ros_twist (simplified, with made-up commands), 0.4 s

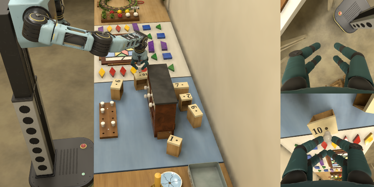R 538 42 148, 5 29 -96, -99 17 0, 15, tips 19 -15 131, 19 17 131, -19 6 128, -19 -6 128. L 91 424 135, 7 -7 -99, -72 -70 0, 30, tips 19 23 131, 19 -23 131, -19 -23 131, -19 23 131. Base. Camera 345 -1480 1215, 10 76 -64, 99 -13 0

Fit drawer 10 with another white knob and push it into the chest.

right_twist: {linear: {x: 0.000, y: 0.000, z: 0.000}, angular: {x: 0.01, y: 0.00, z: 0.01}}
right_gripper: {position: 0.001}
right_thumb: {thumb_x: 0.000, thumb_y: -0.014, thumb_z: 0.005}
right_index: {index_x: 0.000, index_y: 0.023, index_z: 0.009}
right_middle: {middle_x: 0.000, middle_y: 0.021, middle_z: 0.009}
right_ring: {ring_x: 0.000, ring_y: -0.019, ring_z: 0.009}
left_twist: {linear: {x: 0.000, y: 0.000, z: 0.000}, angular: {x: 0.00, y: 0.00, z: 0.00}}
left_gripper: {position: 0.031}
left_thumb: {thumb_x: 0.000, thumb_y: 0.000, thumb_z: 0.000}
left_index: {index_x: 0.000, index_y: 0.000, index_z: 0.000}
left_middle: {middle_x: 0.000, middle_y: 0.000, middle_z: 0.000}
left_ring: {ring_x: 0.000, ring_y: 0.000, ring_z: 0.000}
cmd_vel: {linear: {x: 0.000, y: 0.000}, angular: {z: 0.000}}
